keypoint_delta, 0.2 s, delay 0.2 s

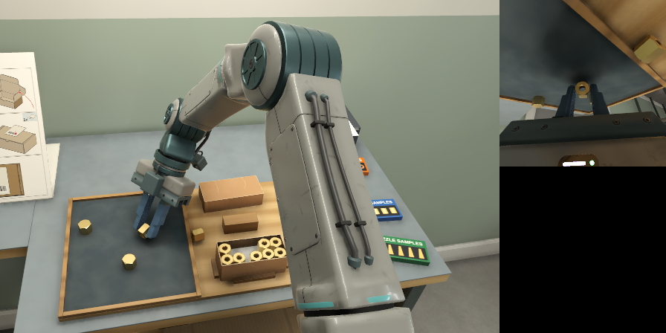R -143 669 584, -31 83 -46, 83 0 -56, 24. Base. Camera 1509, 6 65 76, 100 -9 0

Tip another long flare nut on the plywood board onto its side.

R481484472541529549530530556 B500500500
